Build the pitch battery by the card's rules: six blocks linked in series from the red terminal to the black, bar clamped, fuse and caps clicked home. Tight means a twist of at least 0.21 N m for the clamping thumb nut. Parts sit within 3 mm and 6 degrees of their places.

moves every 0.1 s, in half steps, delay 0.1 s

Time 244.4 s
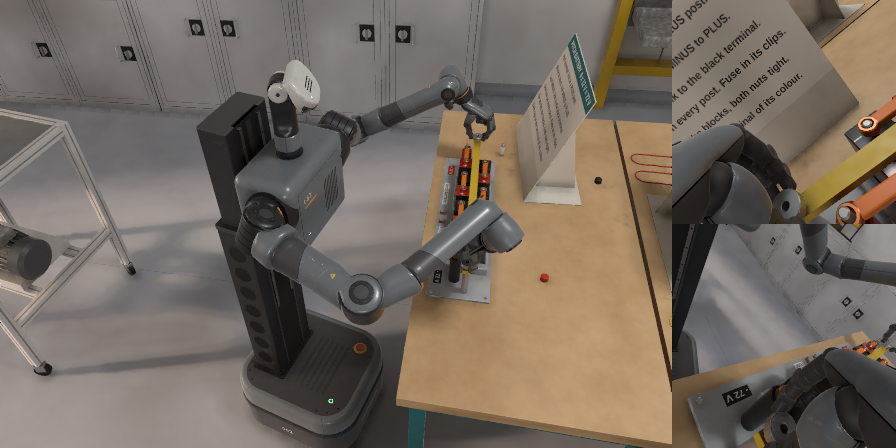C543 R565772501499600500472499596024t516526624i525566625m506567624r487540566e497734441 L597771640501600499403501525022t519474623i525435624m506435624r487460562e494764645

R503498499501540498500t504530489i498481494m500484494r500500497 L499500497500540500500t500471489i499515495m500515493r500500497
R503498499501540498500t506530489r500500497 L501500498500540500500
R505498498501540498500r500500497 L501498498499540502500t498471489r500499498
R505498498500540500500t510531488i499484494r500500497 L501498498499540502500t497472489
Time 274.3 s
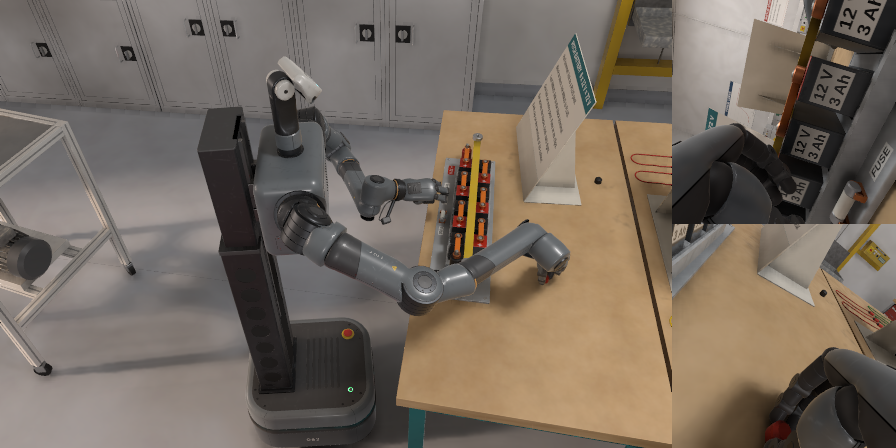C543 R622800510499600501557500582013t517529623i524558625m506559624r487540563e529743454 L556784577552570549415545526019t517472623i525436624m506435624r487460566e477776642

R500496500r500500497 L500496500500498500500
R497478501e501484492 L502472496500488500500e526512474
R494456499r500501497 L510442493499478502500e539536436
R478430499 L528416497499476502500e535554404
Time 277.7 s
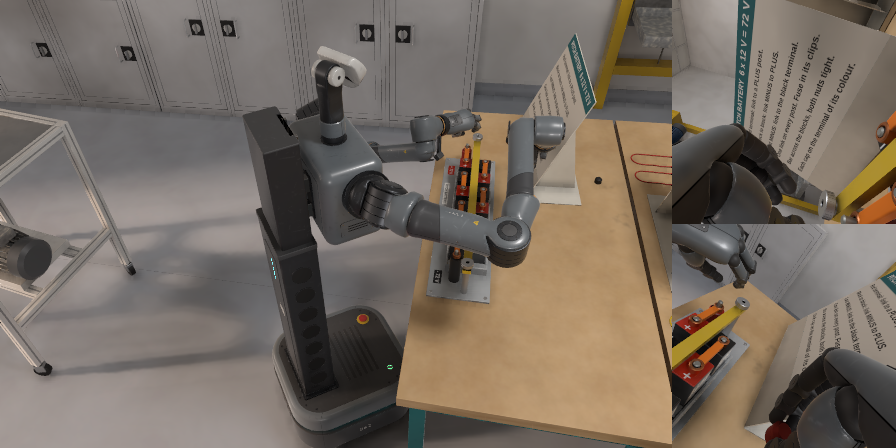C543 R620754579499600500521501598013t516529623i524558625m506559625r486542557e578724470 L585759635529569566411545492019t517472623i525435624m506435624r487460566e486782642

B540503573
B538502568
R498498499 B534502560
B529502553
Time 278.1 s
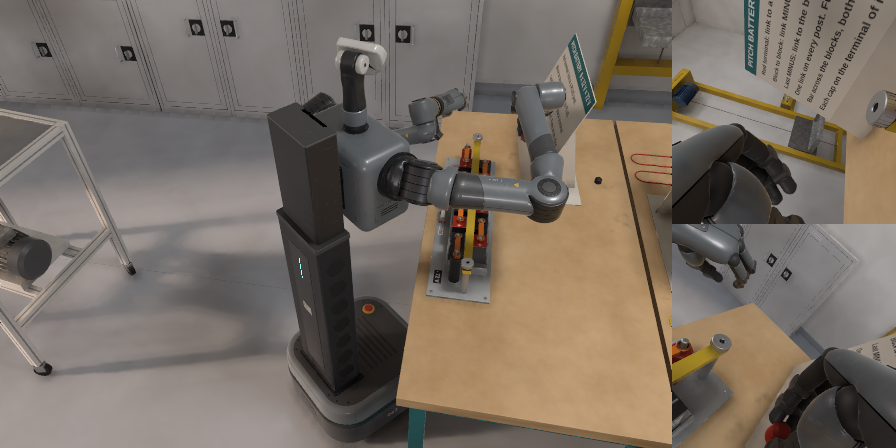C543 R625754614499600499502501600013t516529623i524558625m506559625r486542557e607724504 L580759662516569570414545475019t517472623i525435624m506435624r487460566e480782651

L499498497 B523501544
B517501531
R498496495 L500496496 B511501519
R501498494 B505501509
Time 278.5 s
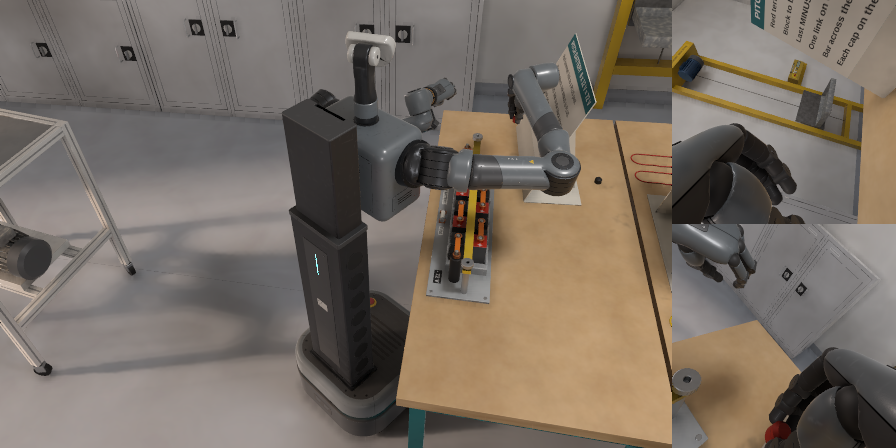C543 R624754638499600499489501599013t516529623i524558625m506559625r486542557e621724527 L573759680506569572418545464019t517472623i525435624m506435624r487460566e475782656

R501498494t503518495 L502498496
hold
hold
hold
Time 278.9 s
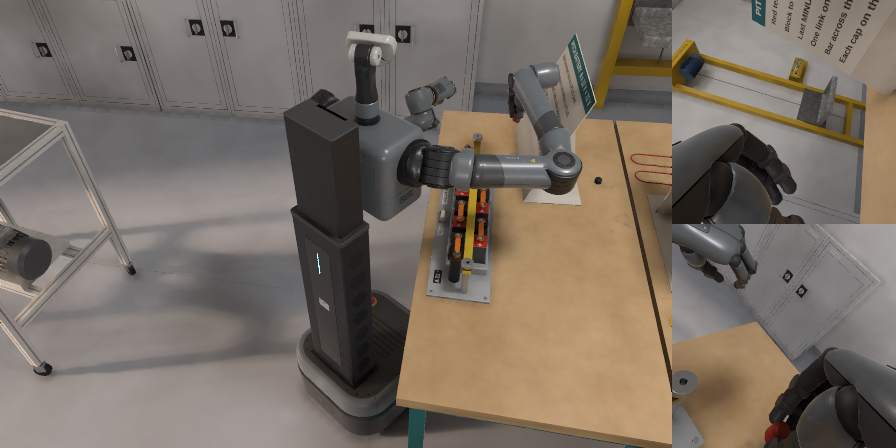C543 R624754639500600499488501599013t517529623i524558625m506558625r486542557e622724529 L573758681506569572419545463019t517472623i525435624m506435624r487460566e476782657

hold
hold
hold
R500500500
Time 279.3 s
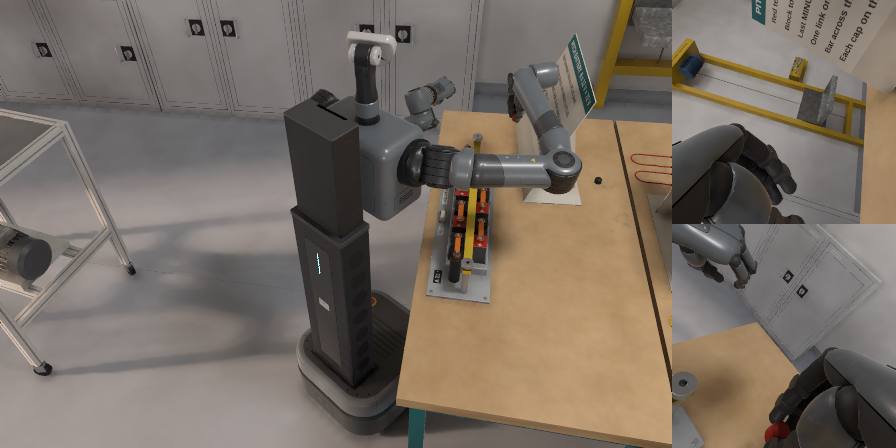C543 R624754640500600499488501599013t517529624i524558625m506558625r486542557e622724529 L572758682505569572419545462019t517472623i525435624m506435624r487460566e475782657

hold
R496502498500498500500 L501496503 B500500500
R475508493500486500500 L512478512
R447516488500472500500 L525456524
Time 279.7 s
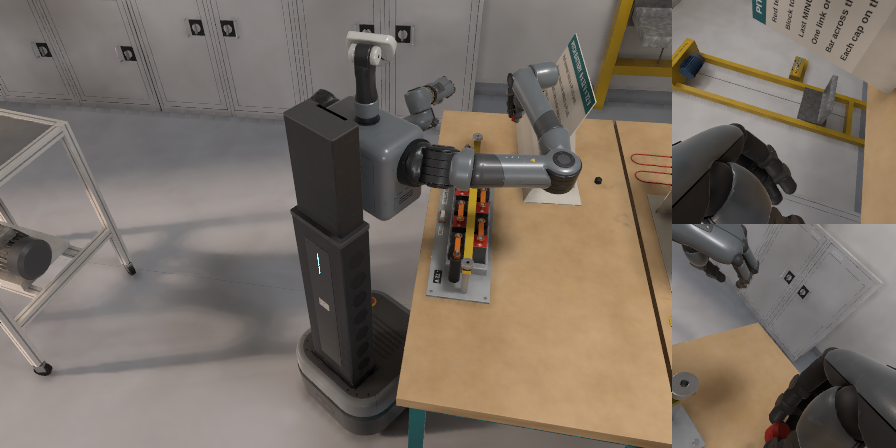C543 R623754640500600499486501599013t517529624i524558625m506558625r486542557e622724529 L572758682505569572419545462019t517472623i525435624m506435624r487460566e475782657

R418528482500456500500 L540430537
R399538478500444500500 L553414549
R389542475499438502500t502520494i499489496 L557412555
R389538475499438502500t502523493i499488495m500490495 L554422552
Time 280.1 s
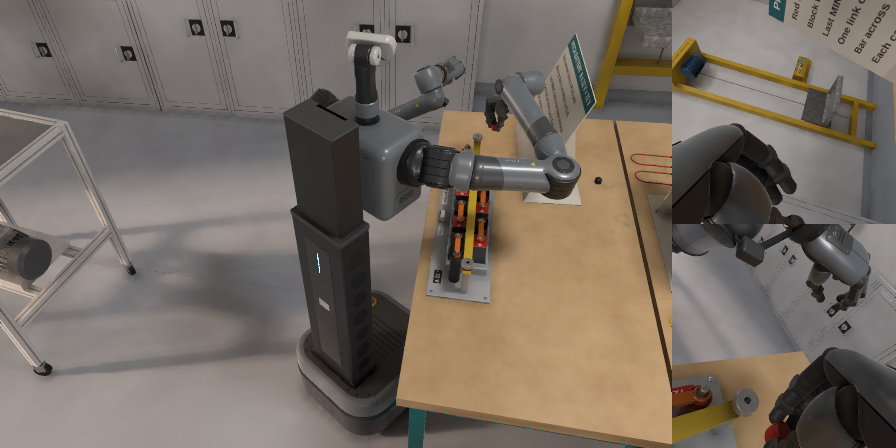C543 R607759636500600500458500591013t517529624i524558625m506558625r486542557e622727528 L580745690505569572419545462019t517472623i525435624m506435624r487460566e488776661

R408532480499448502500t503525491i499486494m500489494 L541448542
R432522486499464502500t503526491m500488494 L529478528
R464512493499482502500 L515496515e503488508
L505498504
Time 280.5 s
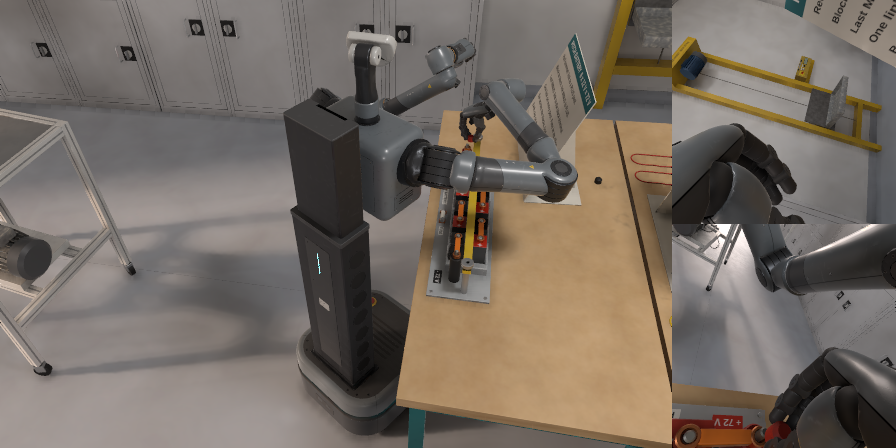C543 R588766632500600499428500569012t517529624i524557625m506558624r486542557e622732531 L589733699505570572419545462019t517472623i525435624m506435624r487460566e499768665

R500500500
R500500500500500500500
R500502500
R496508498
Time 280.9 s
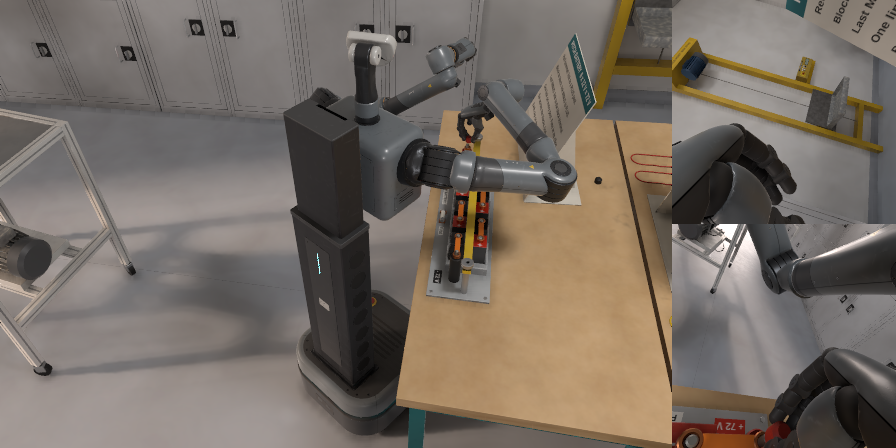C543 R586767632499600500426500567012t517529624i524557625m506558624r486542557e621732531 L590733699505569572419545462019t517472623i525435624m506435624r487460566e499767666

R495516498
R496522500
R497524501
R500526500
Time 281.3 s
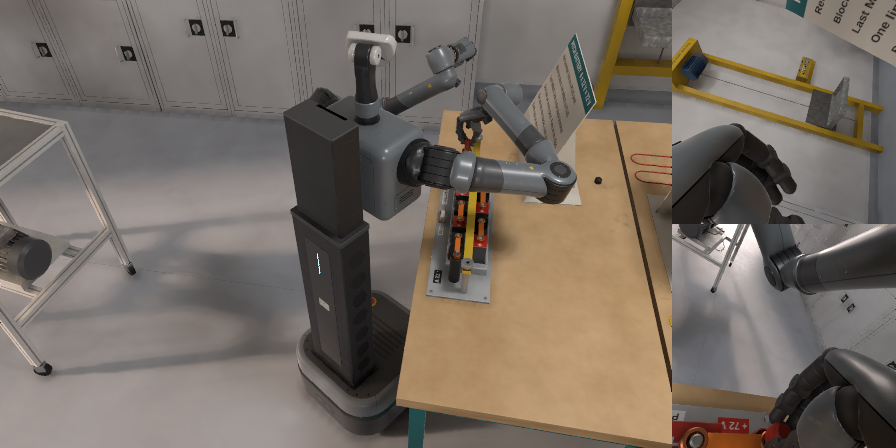C543 R586770632499600500426500567012t517529624i524557625m506558624r486542557e621734531 L590733699505569572419545462019t517472623i525435624m506435624r487460566e499767666

R500524500t502520494i499490496m500492496
Re500500500
R501514498t502523492i499489496m500491496
Rt503525491i499488496m500489496
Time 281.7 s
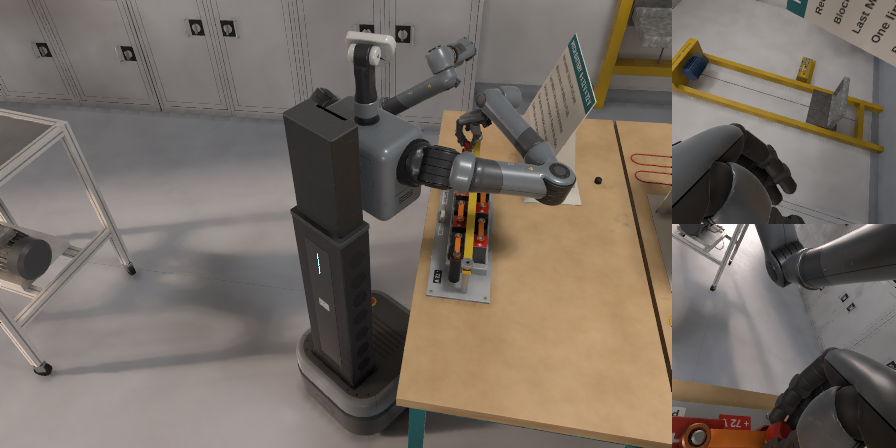C543 R586773632500600500426500567012t517529624i524557624m506558624r486542557e621735531 L590733699505569572419545462019t517472623i525435624m506435624r487460566e499767666

Rt503526490i499487495m500489495
Rt502520493i499490496m500491496
Rt500507499i500497499m500497499
R501512498t500499500i500501500m500501500
R501510498t500499500i500502500
Rt500499500i500502500m500502500
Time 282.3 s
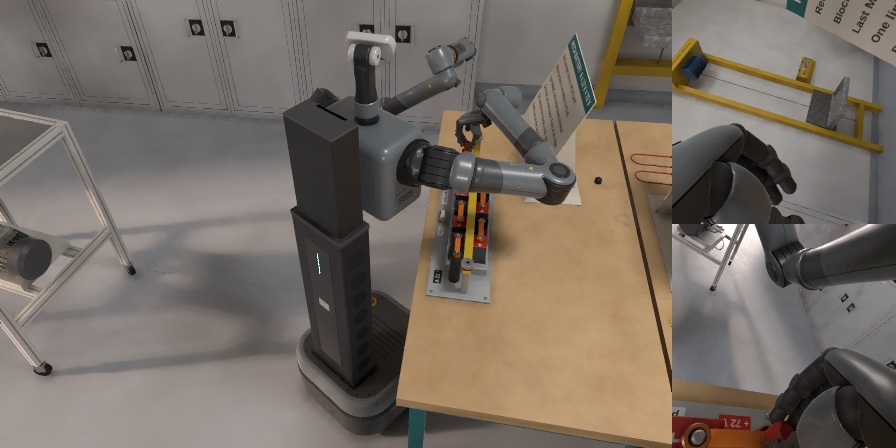C543 R586773632500600500426500567014t516528624i524558625m506559624r486542557e621734531 L590733699505569572419545462019t517472623i525435624m506435624r487460566e499767666

R501502498t500498500i500502500m500502500
R501498498t500494500i501507500m500507500r500499502
R500480500t500487500i501514500m500514500r500499505
R503460497t500480500i502518500m500517500r500499505
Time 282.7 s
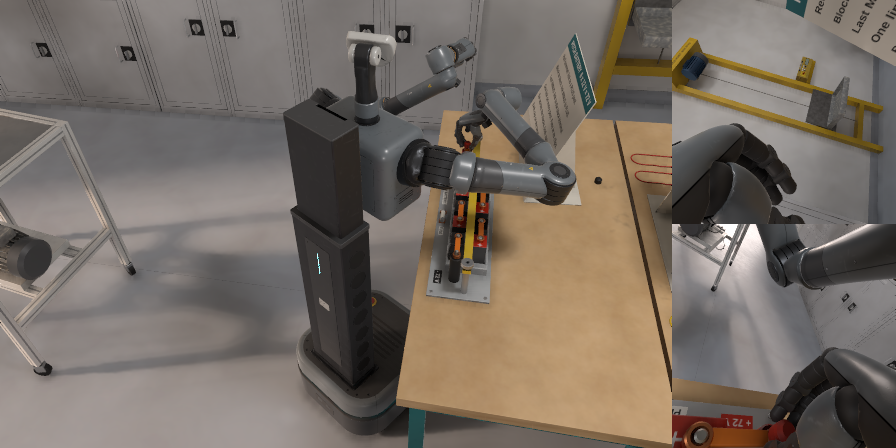C543 R586773632499600500426500567017t517528623i525560625m506561624r486542557e621735531 L590733699505569572419545462019t517472623i525435624m506435624r487460566e499767666

R517456481497508501500t500486500r500499506
R534460462494520499500t500496500i501507500r500499505
R554456441492530499500t500503500r500499504
R569450423491536500500
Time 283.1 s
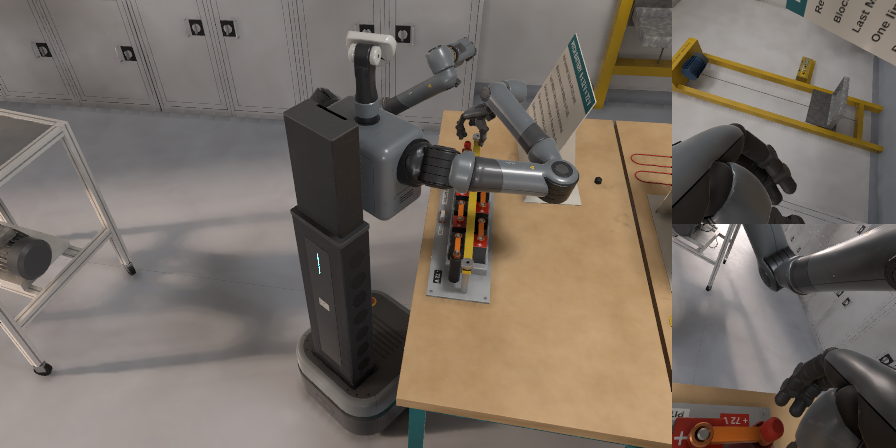C543 R589765628499600497431501572052t517510623i526579625m506579624r487540564e621730526 L590733699505569572419545462019t517472623i525435624m506435624r487460566e499767666

R575448413490538502500r500500501e474432404
R574450410490536502500e463426405
R575454408491534500500e450420409
R574458406491532500500
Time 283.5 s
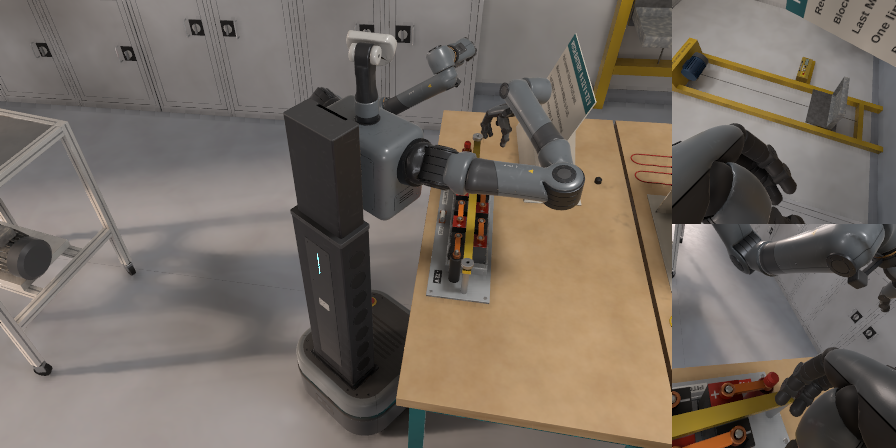C543 R605754610497600492453506588049t517513623i527580625m506580624r487540566e616716506 L590733699505569572419545462019t517472623i525435624m506435624r487460566e499767666

R576462402494530499500
R576466400494528499500
R575472398495526498500
R575478398496524498500e419424471
